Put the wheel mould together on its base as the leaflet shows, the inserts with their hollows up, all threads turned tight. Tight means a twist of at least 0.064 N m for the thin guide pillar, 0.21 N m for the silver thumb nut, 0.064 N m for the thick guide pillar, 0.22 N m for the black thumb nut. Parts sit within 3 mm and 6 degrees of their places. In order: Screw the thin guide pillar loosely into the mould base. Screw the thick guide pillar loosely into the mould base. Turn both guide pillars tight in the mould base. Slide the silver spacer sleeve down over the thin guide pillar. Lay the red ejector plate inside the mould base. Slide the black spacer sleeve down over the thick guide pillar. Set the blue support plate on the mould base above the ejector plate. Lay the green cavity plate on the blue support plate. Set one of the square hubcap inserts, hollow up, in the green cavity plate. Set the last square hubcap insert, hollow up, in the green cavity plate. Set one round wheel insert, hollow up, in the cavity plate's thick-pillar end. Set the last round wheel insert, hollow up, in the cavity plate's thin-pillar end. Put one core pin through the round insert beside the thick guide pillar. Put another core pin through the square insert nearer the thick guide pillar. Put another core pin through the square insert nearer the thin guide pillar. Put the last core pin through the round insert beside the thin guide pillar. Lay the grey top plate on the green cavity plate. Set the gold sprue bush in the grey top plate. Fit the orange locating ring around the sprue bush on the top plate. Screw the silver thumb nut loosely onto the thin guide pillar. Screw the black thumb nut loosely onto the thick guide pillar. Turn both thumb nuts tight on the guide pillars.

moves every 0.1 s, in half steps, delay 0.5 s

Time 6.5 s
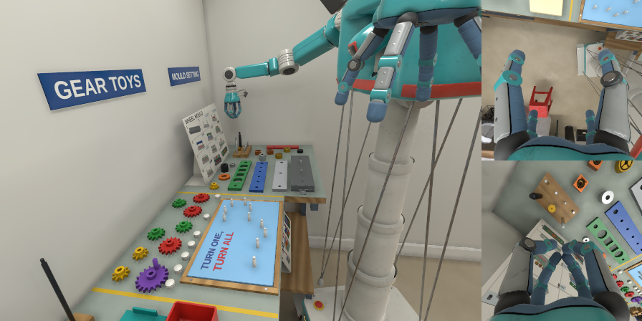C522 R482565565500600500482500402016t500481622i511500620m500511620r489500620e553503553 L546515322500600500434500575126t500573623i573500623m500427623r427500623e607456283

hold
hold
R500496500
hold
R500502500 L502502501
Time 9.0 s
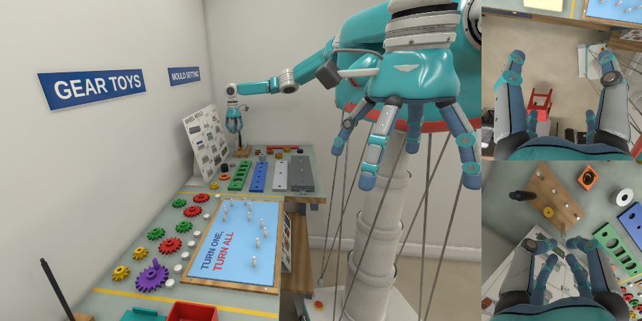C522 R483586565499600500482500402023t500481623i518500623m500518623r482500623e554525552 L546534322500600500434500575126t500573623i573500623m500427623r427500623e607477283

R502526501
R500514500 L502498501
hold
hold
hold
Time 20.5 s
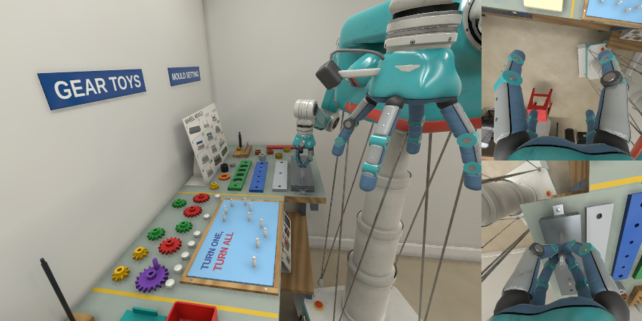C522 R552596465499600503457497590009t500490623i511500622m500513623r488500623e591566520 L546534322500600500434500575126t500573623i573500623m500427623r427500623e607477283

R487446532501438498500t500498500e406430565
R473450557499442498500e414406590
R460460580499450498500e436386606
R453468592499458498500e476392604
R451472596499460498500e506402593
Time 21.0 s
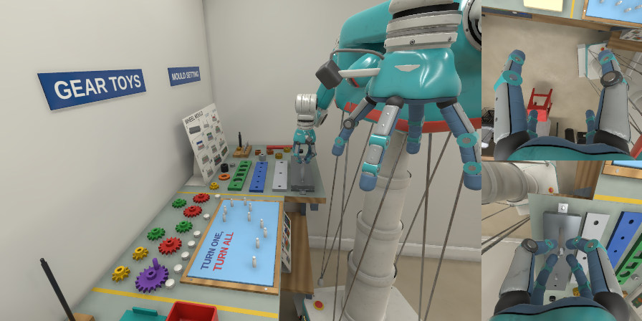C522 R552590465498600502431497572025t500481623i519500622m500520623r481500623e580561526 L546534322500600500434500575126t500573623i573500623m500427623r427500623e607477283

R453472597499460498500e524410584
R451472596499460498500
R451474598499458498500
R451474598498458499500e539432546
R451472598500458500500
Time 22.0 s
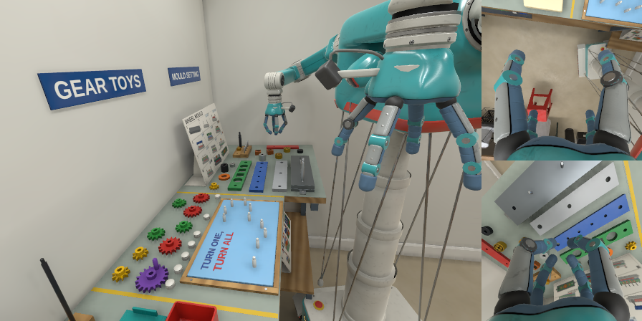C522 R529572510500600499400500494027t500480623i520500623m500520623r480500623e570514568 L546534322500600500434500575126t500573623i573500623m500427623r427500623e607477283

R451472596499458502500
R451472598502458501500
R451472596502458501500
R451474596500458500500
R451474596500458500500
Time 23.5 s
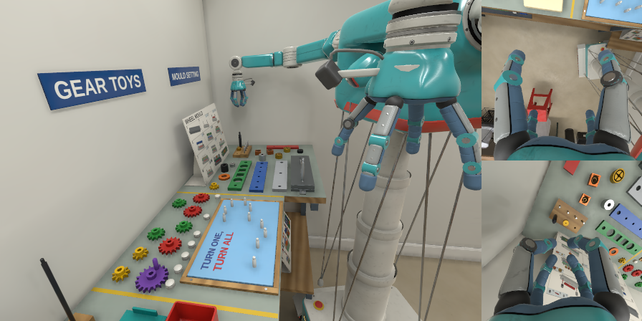C522 R489551587500600499464499407027t500480623i520500623m500520623r480500623e558497565 L546534322500600500434500575126t500573623i573500623m500427623r427500623e607477283

hold
hold
R502498499
R502506499e504512501 L502506501e498514499
R502518501e500530500 L502520501e498528499
R500534500e499548498 L502534501e498538499
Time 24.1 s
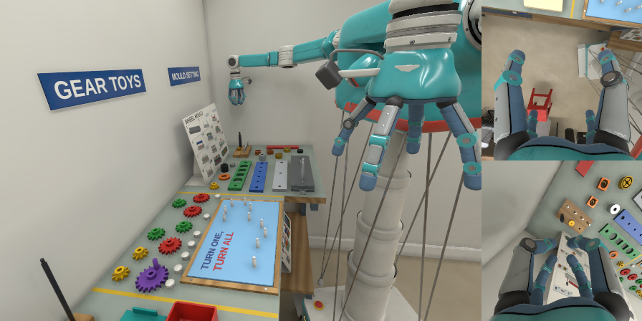C522 R487550590500600500468500405027t500480623i520500623m500520623r480500623e554497562 L546534322500600500434500575126t500573623i573500623m500427623r427500623e607477283

R500544500e499556498 L500542500e498544499
R502552501e501558498 L500550500e498550499
R502550501e501556498 L502550499e498550499
R502542501e499552498 L502544499e498546499
R502534501e500544500 L502534501e498538499
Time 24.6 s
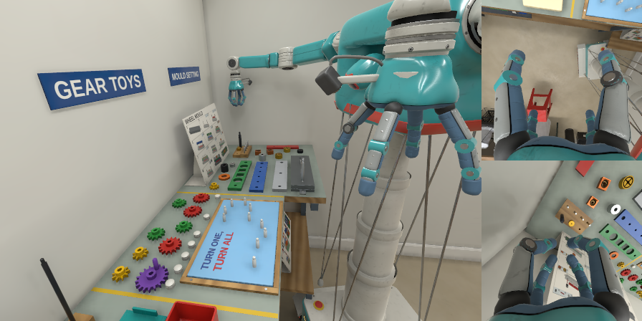C522 R487554590500600500468500405027t500480623i520500623m500520623r480500623e554503562 L546537322500600500434500575126t500573623i573500623m500427623r427500623e607482283

R502534501e500542500 L502534501e498536499
R502532501e500540500 L502532501e498536499
R501532498e500540500 L502534501e498536499
R500532500e500540500 L500534500e498534501
R500538500e498548499 L500538500e498538501
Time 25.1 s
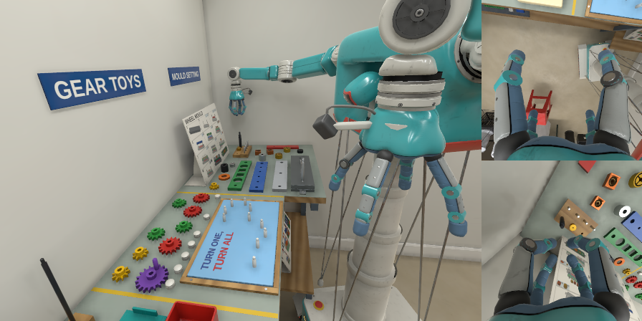C522 R487567590500600500468500405027t500480623i520500623m500520623r480500623e554517562 L546551322500600500434500575126t500573623i573500623m500427623r427500623e607495282

R500540500e500552500 L502538501e500542500
R501532498e500548500 L502532499e500538500
R502518501e500536500 L502520499e500526500
R502506501e502518499
Re498504499
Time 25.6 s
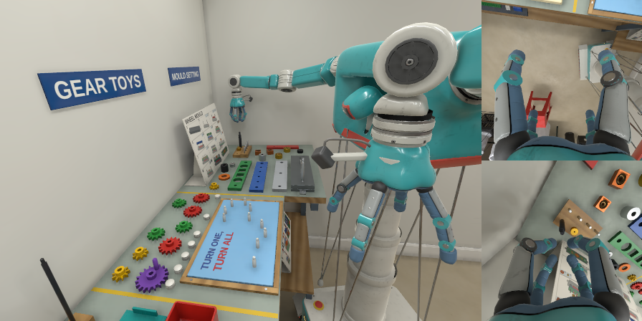C522 R487577590500600500468500405027t500480623i520500623m500520623r480500623e554528562 L546561322500600500434500575126t500573623i573500623m500427623r427500623e607504283

hold
hold
R502514499499500502500
R504530499
R502536499499500502500
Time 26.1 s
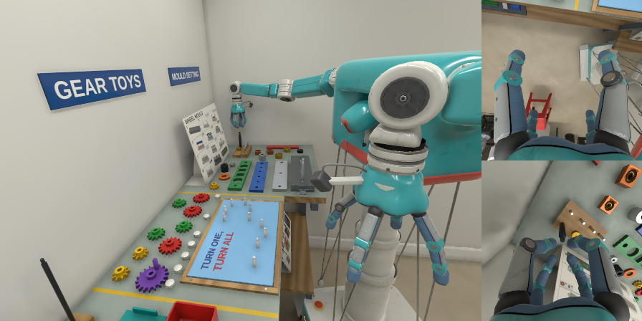C522 R487583590500600500468500405027t500480623i520500623m500520623r480500623e554536562 L546567322500600500434500575126t500573623i573500623m500427623r427500623e607510283

R501536498
R502538499
R502538501
R502532501
R500524500
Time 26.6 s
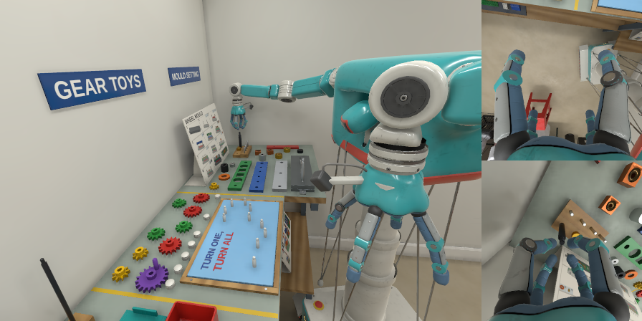C522 R487587590499600500468499405027t500480623i520500623m500520623r480500623e555539562 L546567322500600500434500575126t500573623i573500623m500427623r427500623e607510283

R502514501
hold
R500498500
hold
hold
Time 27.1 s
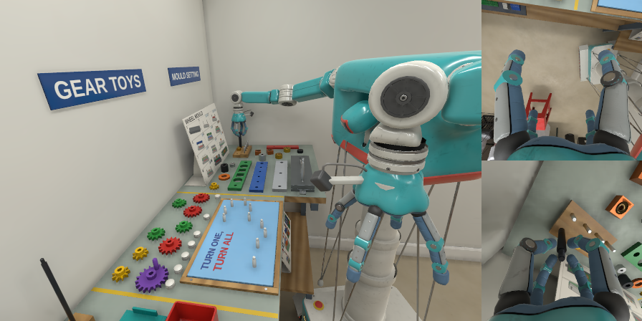C522 R487597590499600500468499405027t500480623i520500623m500520623r480500623e554543560 L546567322500600500434500575126t500573623i573500623m500427623r427500623e607510283

hold
Rt500504500i496500500m500495500r504500500 L502500523500498500500t500492500i491500500m500509500r509500500
R502498501500502500500 L500502550500494500500t500488500i488500500m500512500r512500500
R500498500500500500500t500504500m500495500 L499504575500490500500t500489500i489500500m500511500r511500500
Rt500504500i496500500m500495500r504500500 L500506594500488500500t500491499i489500499m500511499r511500499
Rt500504501i496500501m500495500r504500501 L501506604500488500500t500494500i489500500m500511500r511500500
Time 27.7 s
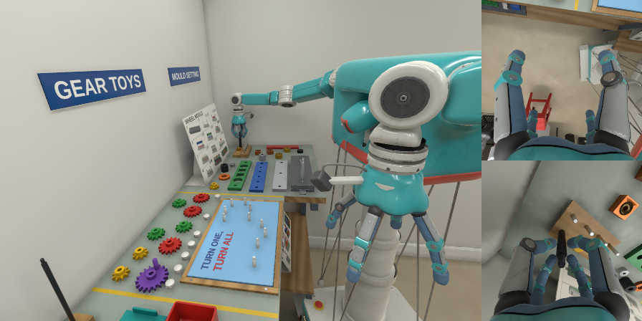C522 R487599590499600500468499405027t500480623i520500623m500520623r480500623e554543560 L546567322500600500434500575126t500573623i573500623m500427623r427500623e607510283

R502498501500502500500t500504501m500495500r504500501 L500506608501488498500t500495500i489500500m500511500r511500500
R502498501500500500500t500499500i495500500m500499500r505500500 L500506608501488498500t500495500i488500500m500512500r512500500e389532547
Rt500499499i494500499r506500499 L501506606500488500500t500493500i488500500m500512500r512500500e392504556
Rt500508496i491500495m500489495r509500495 L501506606500486500500t500492500i488500500m500512500r512500500e396498564
R502498501500502500500t500519490i477500484m500475484r523500484 L501506606502486501500t500491500i488500500m500512500r512500500e402494574
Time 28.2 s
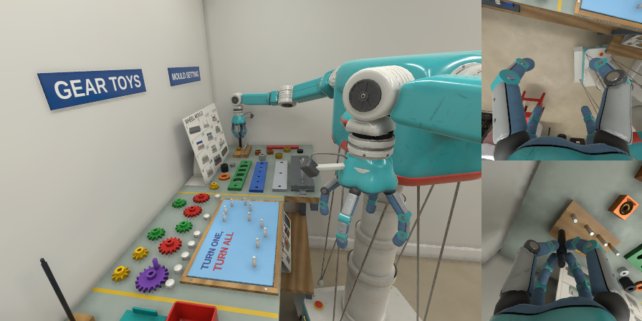C522 R487599590499600500468499405014t500486623i515500623m500514623r485500623e554543560 L546569343500600500428500569099t500557623i555500623m500445623r445500623e588527285

R502498501500500500500t500526483i466500472m500465472r534500471 L501506606502486501500t500491500i488500500m500512500r512500500e407500584
R502494501t500527481i465500470m500464469r535500469 L501506606502488501500t500490500i488500500m500512500r512500500e415496594
R502476501t500526481 L501506606502488501500t500488500i489500500m500511500r511500500e424490599
R501456498 L501506606502486501500t500488500i494500500m500506500r506500500e433496602
R501440498 L501506604500486500500t500488500i496500500m500504500r504500500
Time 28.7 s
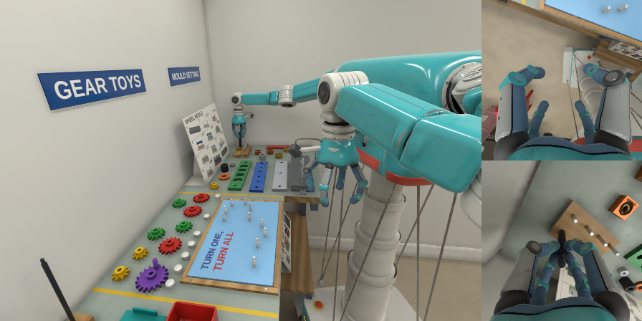C522 R487599590499600500468499405010t500488623i512500623m500512623r488500623e554543560 L546571372500600499420501561071t500546623i538500623m500462623r462500623e559530302

R503434497500496500500 L501506604500488500500t500496499i493500498m500507498r507500498
R514440479500480500500 L501506606502488501500t500490496i482500493m500518493r518500493
R528456454498460499500 L503506607502488501500t500497499i497500499m500503499r503500499
R543476431498444499500 L503506605500488500500t500491497i492500496m500508496r508500496
R551490417498434499500 L501506604502488501500t500501502i509500503m500491503r491500503
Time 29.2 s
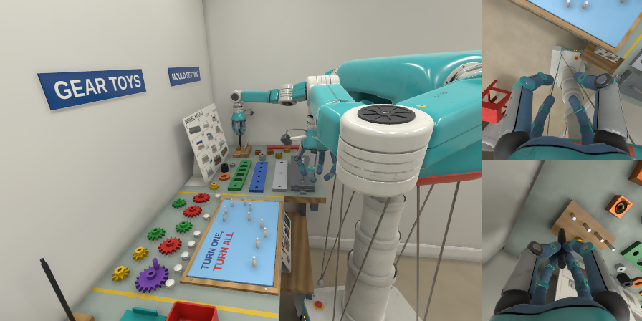C522 R487591590499600500468499405009t500489623i512500623m500511623r489500623e555540561 L545573400500600499414501550041t500529623i525500623m500475623r475500623e538530329

R553498411498430499500 L500506600502488501500i508500503m500492503r492500503
R553498409498428499500 L500504594502490501500
R553496409498428499500 L500502571502492501500
R553496409498428499500 L501502548499494502500
R552496407498428499500 L502500523
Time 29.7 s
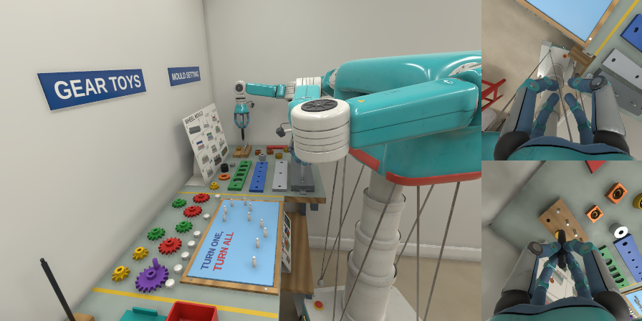C522 R495582576499600499507500400009t500489623i512500623m500511623r489500623e567539569 L545576429501600499409501540022t500520621i515500620m500485620r485500620e532531358

R551498411498430499500i466501471r534501471
R548498414498430499500 L500496500502500501500
R546496420498430499500
R544496427500432500500
R540496432500434500500 L502498499
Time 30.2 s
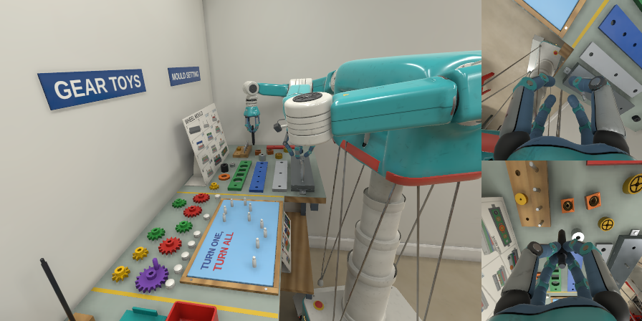C522 R509582552500600499568500426009t500489623i512500623m500511623r489500623e578539573 L545577446500600499406501534033t500523623i523500623m500477623r477500623e533530375

R543494423498438499500e485496496
R548492414498444499500e475492493
R552492413500444500500
R549492418499444502500
R537492436499454502500e465508484
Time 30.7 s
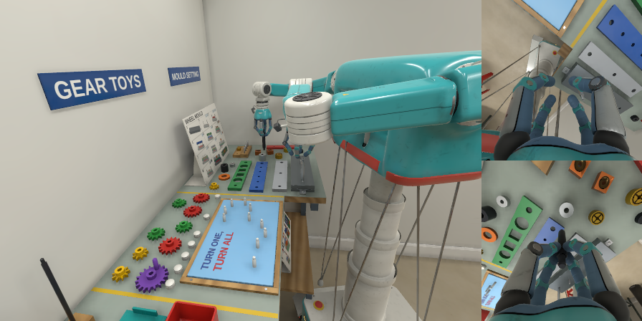C522 R521582531500600500598500483009t500489623i512500623m500511623r489500623e579539574 L545577446500600500406500534033t500523623i523500623m500477623r477500623e533530375

R524494459500468500500e472490490
R512496479500484500500e485490496
Rt500526480i466501471m500464468r534501471e496496499
R502496501498500499500i466501472r534501471
hold
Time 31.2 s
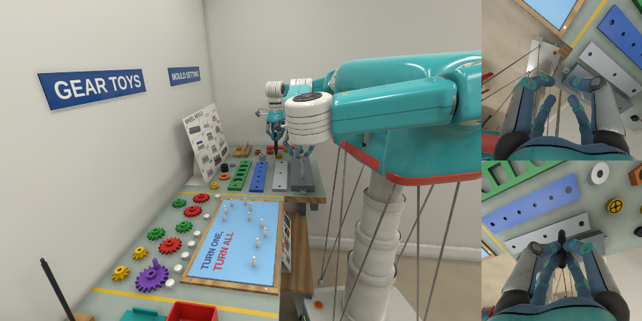C522 R533581509499600500594500533009t500489623i512500623m500511623r489500623e571540570 L545577446500600500406500534033t500523623i523500623m500477623r477500623e533530375

hold
Ri466501471r534501471 B500500499
Ri466501472r534501472 B500500491
Ri466501472r534501472 B500500475
Ri466501472r534501472 B500500457
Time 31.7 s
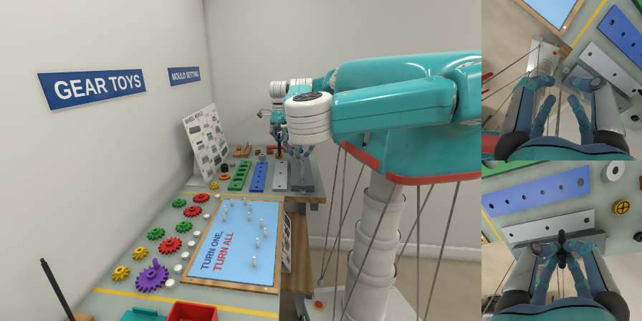C522 R535581507500600500592500540009t500489622i512500623m500511623r489500623e569538570 L545577446500600500406500534033t500523623i523500623m500477623r477500623e533530375

Ri466501472r534501472 B500498444
R502498501i466501472r534501472 L501498502 B500497437
Ri466502472r534502472 B501495434
Ri466502472r534502472 B501494438
Ri466502472r534502472 B500491451
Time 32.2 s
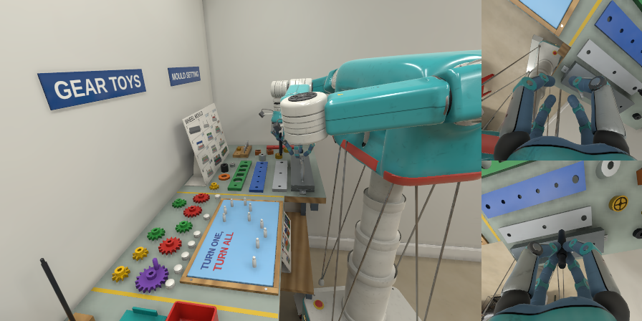C522 R540581511500600500594500534009t500489622i512500623m500511623r489500623e578538572 L546577450500600500408500540033t500523623i523500623m500477623r477500623e530530379

Ri467502472r534502472 B500490464
Ri467502472r534502472 B499488480
Ri467502472r534502472
R499496498i467502472r533502472 L501498498
R501496498i467502472r533502472
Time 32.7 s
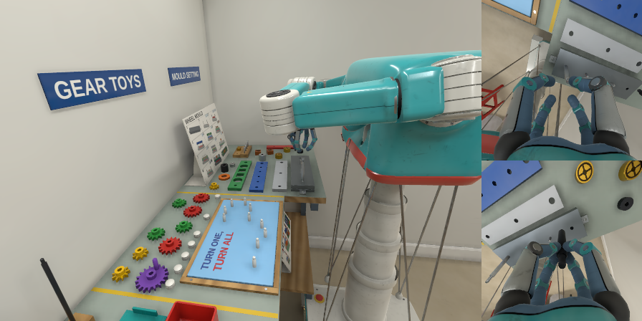C522 R559581523500600500599500512009t500489622i512500623m500511623r489500623e610538575 L552577463500600500419500559033t500523623i523500623m500477623r477500623e520530397

Ri467502472r533502472
Ri467502472r533502472
Ri467502472r533502472
Rt500527480i467502473r533502473
Ri467502473r533502473
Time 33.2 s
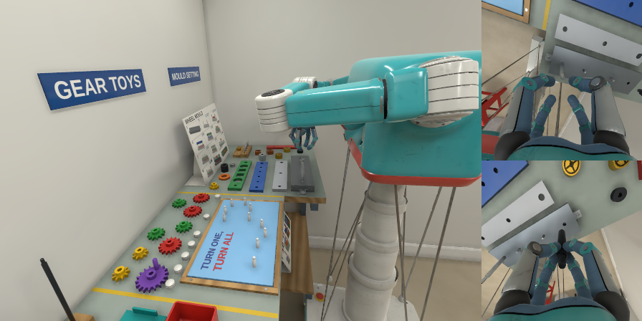C522 R562581525500600500600500509009t500489622i512500623m500511623r489500623e614539574 L553577464500600500421500562033t500523623i523500623m500477623r477500623e519530400

Ri467502473r533502473
Ri467502473r533502473 B500500500
R503504503i467502473r533502473 L503506503
R506516508i467502473r533502473 L507518506
R506522508i467502473r533502473 L507518506
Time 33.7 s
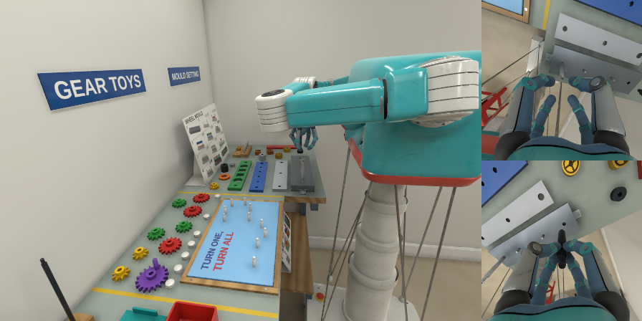C522 R562581525500600500600500509009t500489622i512500623m500511623r489500623e615539574 L553577464500600500422500562033t500523623i523500623m500477623r477500623e519530400

R503520503i467502473r533502473
R500514500i467502473m500464467r533502473
R501510498i467502473r533502473 L500498500
R502506499i467503473r533503473
R500504500i467503473r533503473
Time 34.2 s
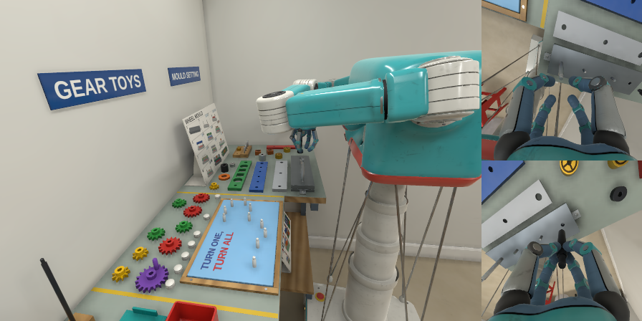C522 R563584526500600500600500509009t500489622i512500623m500511623r489500623e617539574 L554580465500600500422500562033t500523623i523500623m500477623r477500623e520531401

R500502500i467503473r533503473
Rt500527479i467503473r533503473
Ri467503473r533503473
Ri467503473r533503473
Ri467503473r533503473
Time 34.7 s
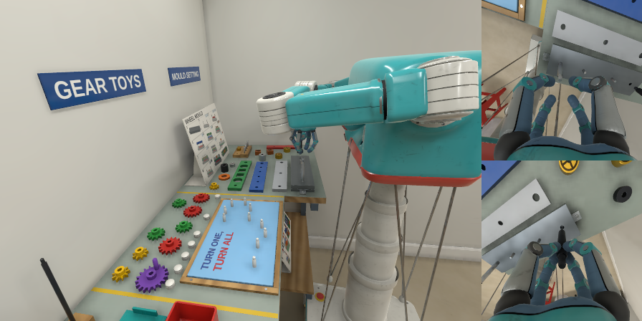C522 R563588526500600500600500509009t500489622i512500623m500511623r489500623e618541574 L554580466500600500422500562033t500523623i523500623m500477623r477500623e520532401

Ri467503473r533503473
Ri467503473r533503473
Ri467503473r533503473
Ri467503473r533503473
Ri467503473r533503473
Ri467503473r533503473 Lt500499500i499500500m500501500r501500500
R502502499i467503473r533503473 L501506496t500495500i495500500m500505500r505500500
R502512499502500501500i467503473r533503473 L502520492
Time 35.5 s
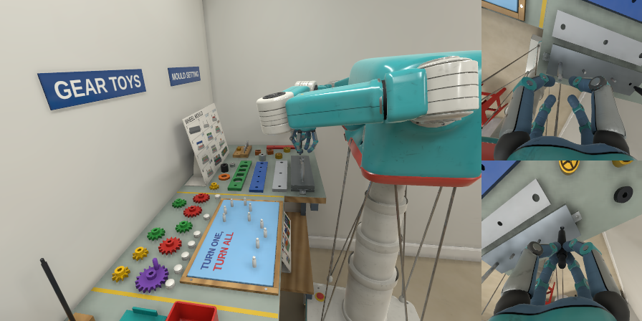C522 R563588526500600500600500509009t500489622i512500623m500511623r489500623e618541574 L554580466500600500422500562033t500523623i523500623m500477623r477500623e520532401

R502516499i467503473r533503473 L502532492t500497499i495500498m500505498r505500498
R502514501i467503473r533503473 L501534496t500490495i485500493m500515493r515500493
R502512501i467503473r533503473 L501536498t500497499i495500498m500505498r505500498
R502512499i467503473r533503473 L502536501t500494498i492500497m500508497r508500497
R502510499i467503473r533503473 L502532501t500494497i492500496m500508496r508500496
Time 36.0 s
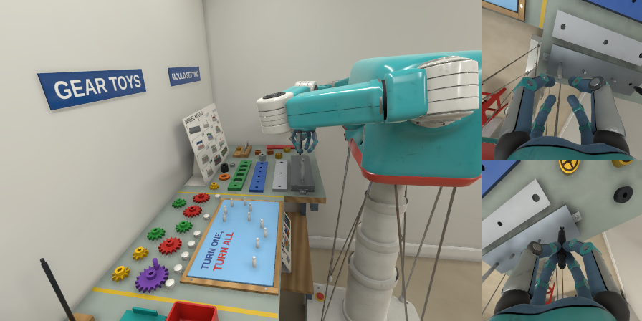C522 R563589526500600500600500509009t500489622i512500623m500511623r489500623e618542574 L554582465500600500422500562028t500521623i521500623m500479623r479500623e520533401

R502510499i467503473r533503473 L502528499t500504503i508500504m500492504r493500504
R500506500i467503473r533503473 L501520498t500507504i511500505r489500505
R500502500i467503473r533503473 Lt500509504i512500505m500488505r488500505
Ri467503473r533503474 Lt500504501i505500502m500495502r494500502
Ri467503473r533503474 Lt500501500i501500500m500499500r499500500
